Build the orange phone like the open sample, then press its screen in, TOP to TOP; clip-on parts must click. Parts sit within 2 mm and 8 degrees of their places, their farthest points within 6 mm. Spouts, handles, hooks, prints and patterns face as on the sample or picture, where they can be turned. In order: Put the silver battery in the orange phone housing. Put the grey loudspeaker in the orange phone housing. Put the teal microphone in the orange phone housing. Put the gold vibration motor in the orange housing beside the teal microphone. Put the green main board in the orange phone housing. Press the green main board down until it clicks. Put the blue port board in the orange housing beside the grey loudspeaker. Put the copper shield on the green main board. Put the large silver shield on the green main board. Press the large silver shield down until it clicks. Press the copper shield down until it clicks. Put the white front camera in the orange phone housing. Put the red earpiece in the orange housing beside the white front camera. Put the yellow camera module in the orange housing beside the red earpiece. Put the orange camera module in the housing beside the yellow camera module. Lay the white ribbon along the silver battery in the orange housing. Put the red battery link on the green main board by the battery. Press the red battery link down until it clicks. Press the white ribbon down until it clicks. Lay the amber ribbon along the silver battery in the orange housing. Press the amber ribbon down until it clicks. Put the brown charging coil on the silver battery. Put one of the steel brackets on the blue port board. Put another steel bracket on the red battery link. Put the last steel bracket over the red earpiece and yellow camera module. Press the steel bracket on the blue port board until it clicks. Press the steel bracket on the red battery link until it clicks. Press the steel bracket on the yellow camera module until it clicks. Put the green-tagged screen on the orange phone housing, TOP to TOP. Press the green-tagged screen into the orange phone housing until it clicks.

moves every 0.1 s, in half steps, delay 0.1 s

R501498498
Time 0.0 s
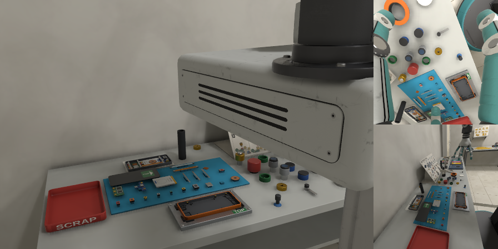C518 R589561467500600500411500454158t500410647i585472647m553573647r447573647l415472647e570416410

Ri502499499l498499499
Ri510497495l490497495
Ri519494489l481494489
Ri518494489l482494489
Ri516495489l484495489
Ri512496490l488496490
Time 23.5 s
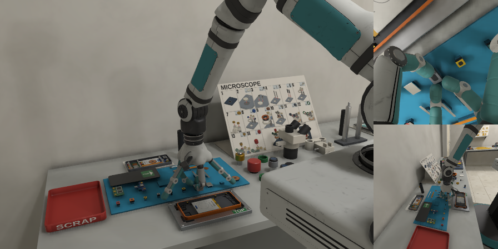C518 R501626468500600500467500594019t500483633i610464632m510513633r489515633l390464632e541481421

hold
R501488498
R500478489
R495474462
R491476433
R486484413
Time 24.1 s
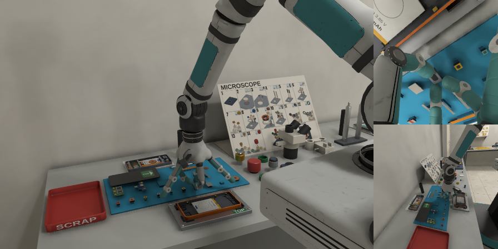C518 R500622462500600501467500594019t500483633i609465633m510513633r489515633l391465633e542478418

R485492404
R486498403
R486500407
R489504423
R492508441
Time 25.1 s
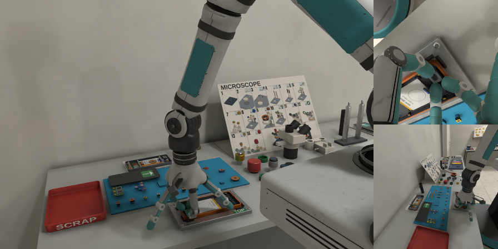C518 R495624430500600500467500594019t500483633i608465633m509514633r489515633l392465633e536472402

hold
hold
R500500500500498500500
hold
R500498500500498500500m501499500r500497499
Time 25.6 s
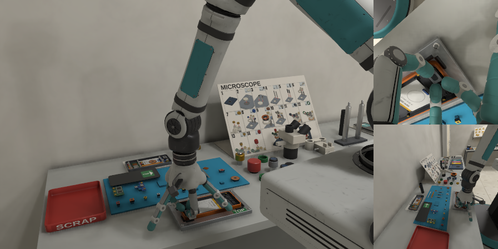C518 R495624430500600500466500594019t500482633i606466635m509514633r489515633l394466635e536472402

hold
hold
hold
Rt500501499r501499499
Rt500501500r501500500
Rt500499500m500501500r500501500
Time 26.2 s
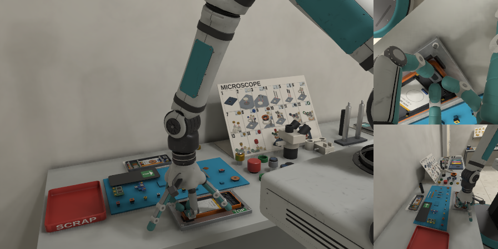C518 R494624431500600500465500594019t500482633i606466635m510514633r489514633l394466635e536472402

Rm501501500r499501500
Rt500498500m501502500r499502500
Rt500498500r498502500
Rt500497500m502503500r498502500
Rt500498500
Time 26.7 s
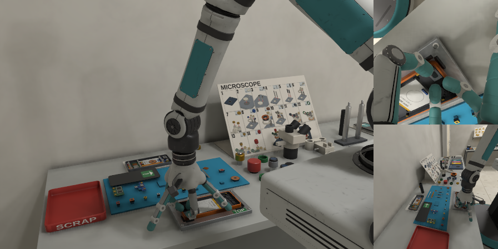C518 R494624431500600500465500594022t500480633i606466635m510515633r487516633l394466635e536472402

hold
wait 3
R500490504t500501499i507497494m500499499r502500499l493497494
R496480516t500504498i505498496m498497498r504497498l495498496
R484480547t500502500i506498495m499499500r502499500l494498495
R473486577t500502499m499498499r502498499
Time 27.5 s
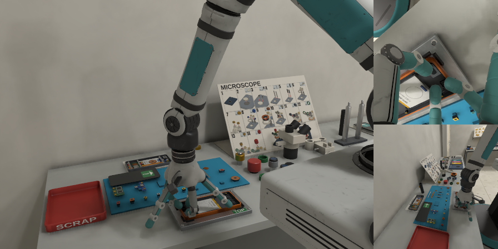C518 R494622432500600500465500594024t500480632i610464632m512516632r488516632l390464632e537472402

R466494594500502500500t500506497i499500501m497495497r503495497l501500501
R463498597t500501500i501500499m500499500r501499500l499500499
R467506586502502501500t500499501i502499498m500501501r500501501l498499498
R474512567i502499498l498499498
R487518540i502499498l498499498
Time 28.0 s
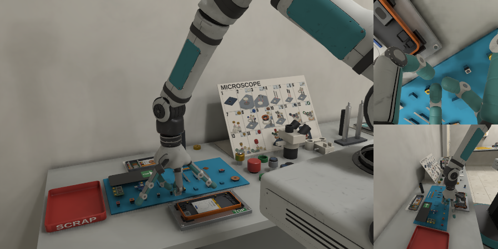C518 R485621455501600499467501594017t500483631i611464631m510513631r490513632l389464631e534480413

R496518516t500499501
R500512504
R502506501
hold
R503500499
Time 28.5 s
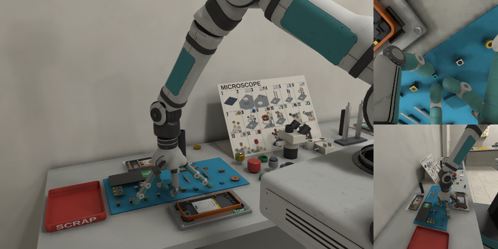C518 R483626461500600500467500594020t500481633i613463629m510515632r490515632l387463629e532486417

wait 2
Rt500502500m500499501r500498500
Rt500505500m498496501r502496500
Rt500505500
Rt500505500m497496500r503496500
Rt500505500m497495499r503496500
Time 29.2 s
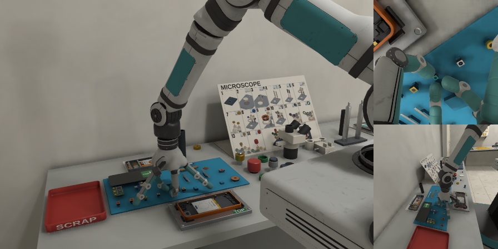C518 R483626461500600500467500594014t500485633i613463629m509513633r491512633l387463629e532486417

Rt500505500m497495499r503496500
Rt500505500m497496500r503496500
Rt500505500m496496500r503496500
Rt500501500m495496501r501499500
Rt500501498i499500501m498499498r502499498l501500501
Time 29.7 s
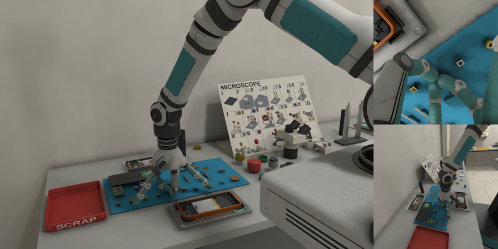C518 R482625461500600500467500594003t500492634i613463629m507507634r493507634l387463629e532485416

Ri498501502l502501502
hold
Ri498501502l502501502
R503498499
R503490499
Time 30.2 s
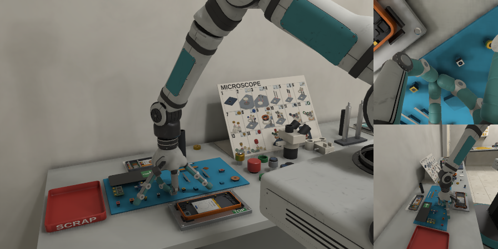C518 R483626461500600500467500594003t500491633i611464631m507507633r493508633l389464631e532486416

R505480493
R513474473
R524474449
R532482433
R534494427
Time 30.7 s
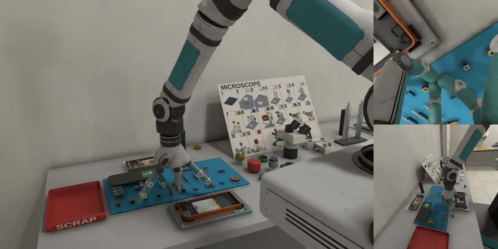C518 R486621454500600500467500594003t500491633i610464632m507507633r493508633l390464632e535480413

R529504440
R521508457
R512510475
R507510488
R503508497
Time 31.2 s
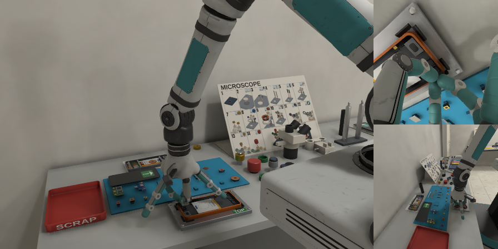C518 R491623441500600500467500594003t500491633i610464632m507507633r493508633l390464632e536475407

R502504501
hold
R503500499500502500500
hold
hold
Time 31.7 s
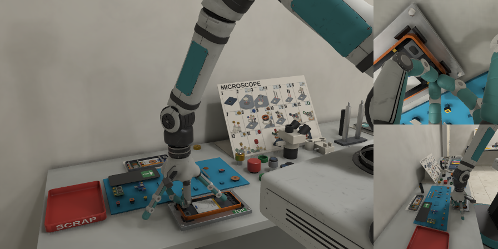C518 R491624441500600500468500595003t500491633i610464632m507507633r493508633l390464632e535476407

hold
hold
R504498500
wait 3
Rt500501500m499500500r501500500
Rt500501500m500499500r500499500
Rt500499500m500501500r500501500
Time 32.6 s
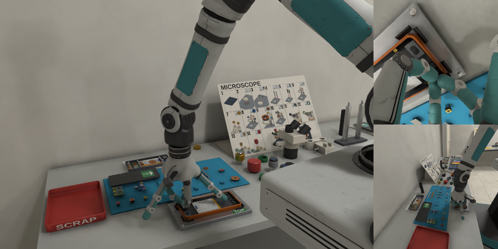C518 R492624441500600500468500595003t500491633i610464632m507507633r493508633l390464632e536476407

Rm501501500r499501500
Rt500498500m501502500r499502500
Rt500495500i501500499m502504500r498504500l499500499
Rt500496500r499503500
hold
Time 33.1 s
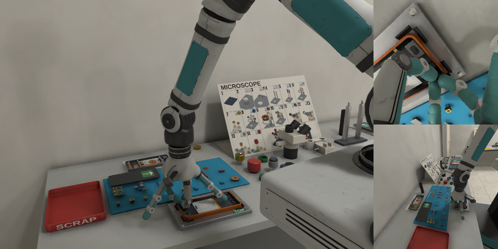C518 R492624441500600500468500595007t500489633i610464632m508509633r492509633l390464632e536476407

hold
hold
hold
hold
hold
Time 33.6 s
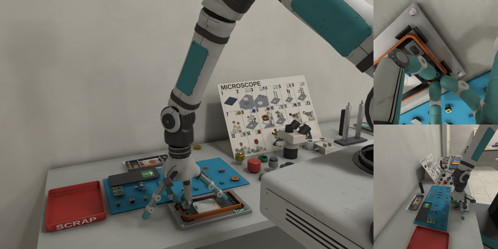C518 R492624441500600500468500595012t500486633i611464631m509511633r491511633l389464631e536476407

hold
R500492500499498502500t500497500i501499499m501502500r499502500l499499499
R495484502499496502500
R476482512500486500500r499502500
R455484522500474500500
